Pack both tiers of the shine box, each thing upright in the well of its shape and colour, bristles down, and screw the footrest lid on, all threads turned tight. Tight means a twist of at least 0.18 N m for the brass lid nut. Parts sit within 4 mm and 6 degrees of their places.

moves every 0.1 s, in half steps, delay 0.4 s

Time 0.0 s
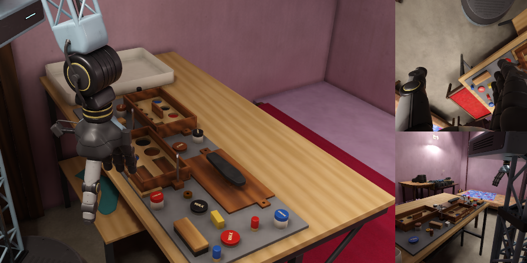C530 R453651453501600500520500598153t500408676i530590678m500590678r470590678e415475477

hold
R500498500t500503500i500497500m500497500r500497500
R502496502500502500500t500507500i500493500m500493500r500493500
R512492506500508500500t500510500i500490500m500490500r500490500
R526490510500514500500t500511499i500489499m500489499r500489499
R550490519500526500500t500509499i500490499m500490499r500490499
R576492529500538500500t500508500i500490500m500490500r500490500
R593494534500544500500t500507500i500490500m500490500r500490500
R599496538500546502500t500506500i500489500m500489500r500489500
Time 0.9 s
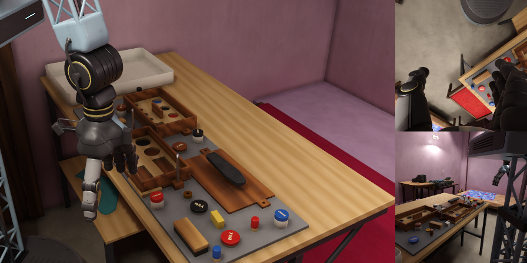C530 R454651454501600500521500598149t500413677i530585679m500585679r470585679e416475478

R599498538500548500500t500507500i500488500m500488500r500488500
R599500538500548500500t500507499i500488500m500488500r500488500
R597500536500548500500t500508499i500488500m500488500r500488500
R599500536498548500500t500509500i500488500m500488500r500488500
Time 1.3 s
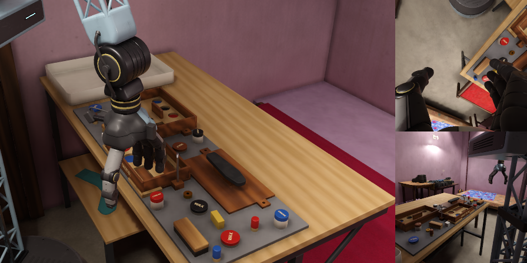C530 R470649459501600500547500588123t500424676i530570678m500570678r470570678e424476486

R599506538498548500500t500509500i500489500m500489500r500489500e559538567
R597516538500548498500t500510500i500489500m500489500r500489500e559548561
R589536534500548498500t500511500i500495500m500495500r500495500e557560551
R576558529500546500500t500511500i500495500m500495500r500495500
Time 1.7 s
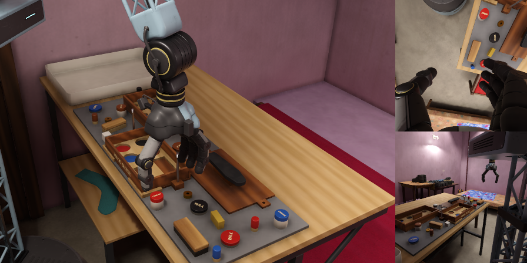C530 R491648468500600500576500565101t500432676i530556678m500556678r470556678e437482499

R562576523498546500500t500510500
R548590517498548498500t500511500
R534598513498548498500t500503500i500498500m500498500r500498500
R522600508500548498500t500509499i500493499m500493499r500493499
